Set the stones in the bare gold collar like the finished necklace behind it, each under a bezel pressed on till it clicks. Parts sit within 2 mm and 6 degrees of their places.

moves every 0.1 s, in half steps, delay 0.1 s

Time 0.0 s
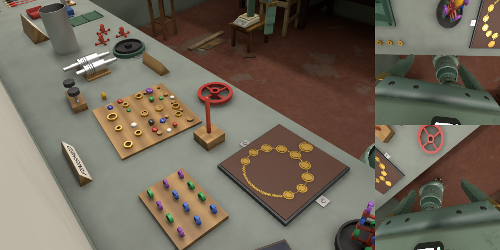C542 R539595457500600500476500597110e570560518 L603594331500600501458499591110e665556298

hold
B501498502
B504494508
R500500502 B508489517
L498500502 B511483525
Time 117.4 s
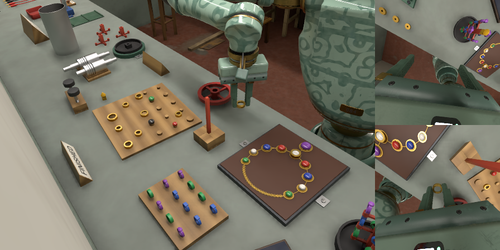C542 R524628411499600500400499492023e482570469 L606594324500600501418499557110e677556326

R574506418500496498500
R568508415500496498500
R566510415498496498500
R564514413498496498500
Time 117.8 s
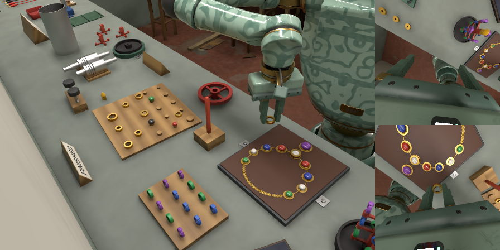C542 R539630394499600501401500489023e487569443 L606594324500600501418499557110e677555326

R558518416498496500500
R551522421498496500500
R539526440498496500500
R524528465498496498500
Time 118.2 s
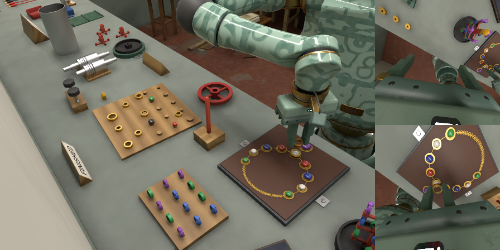C542 R551633377499600501401500486023e497571423 L606594324500600501418499557110e677555326

R512526483
R503518494
R500512498
hold
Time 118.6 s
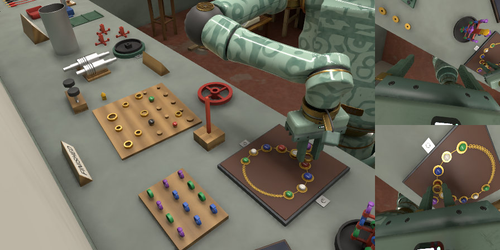C542 R554639372500600500401500484023e501575419 L606594324500600501418499557110e677555326

hold
R500500502
hold
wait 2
R502506502
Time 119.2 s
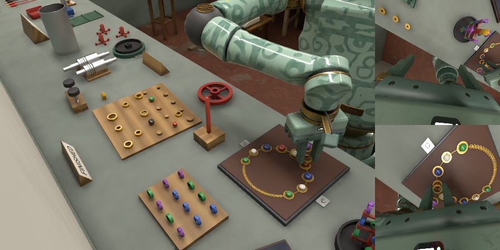C542 R554639372500600500401500484023e500576419 L606594324500600501418499557110e677556326

R502512504
R500514504
R500514502
R500514502
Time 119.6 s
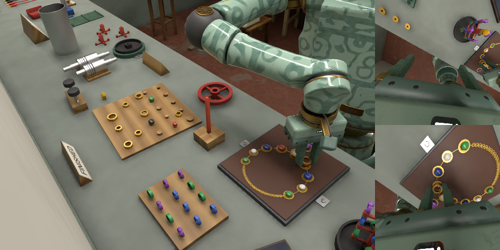C542 R554642372500600500401500484023e500577419 L606594324500600501418499557110e677556326

R500514500
R502516502
R500520502
R500522502
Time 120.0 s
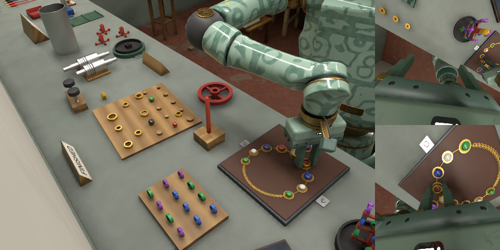C542 R554643372500600499401500484023e501578419 L606594324500600501418499557110e677555326

R500522502
hold
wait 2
R500512502
R500506502
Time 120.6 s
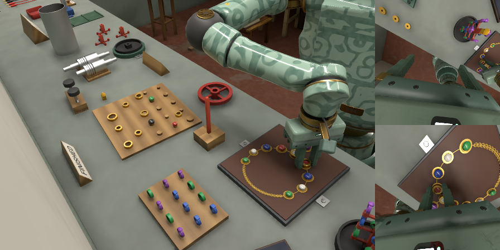C542 R554644372500600500401500484023e501579419 L606594324500600501418499557110e677556326

R500502502500500500500
R502498504
hold
hold
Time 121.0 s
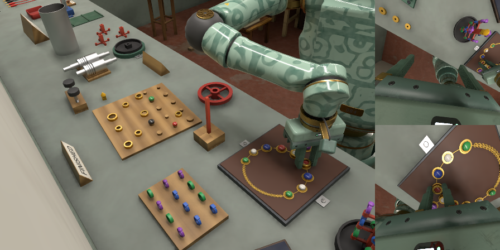C542 R554644372500600499401500484023e500578419 L606594324500600501418499557110e677556326

R502500504502500500510
R502500504502500500507
hold
hold
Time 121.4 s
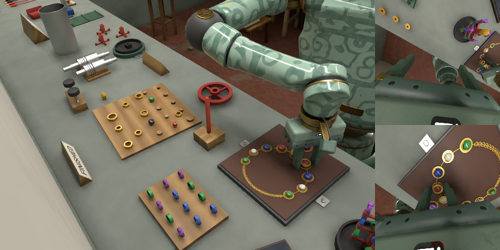C542 R555644372500600500401500484030e501578419 L606594324500600501418499557110e677555326

R500498500
R500490500
R500482500
R500482500
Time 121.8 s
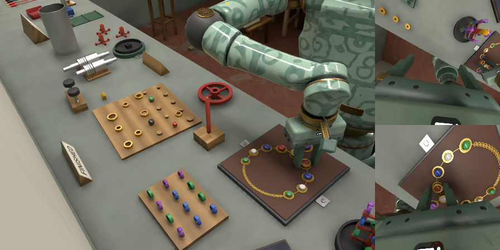C542 R555643372500600500401500484030e501578419 L606594324500600501418499557110e677555326

R500488500
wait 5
R500500502
hold
hold
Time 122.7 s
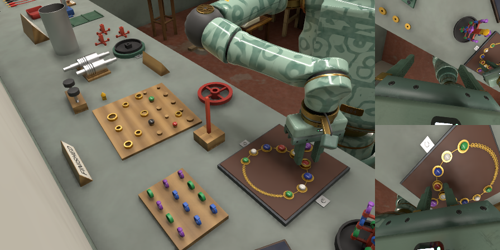C542 R554641372500600500401500484030e500576419 L606594324500600501418499557110e677556326

hold
R502500502500500500484
hold
hold
hold
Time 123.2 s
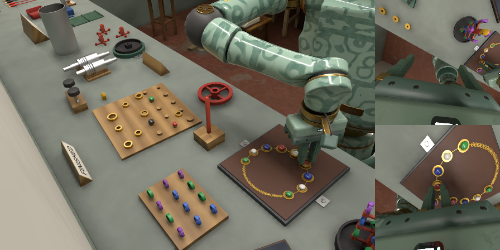C542 R555641372500600500401500484014e500576419 L606594324500600501418499557110e677556326

R500502500
R500508500
R500514500
R500518500
R500522500
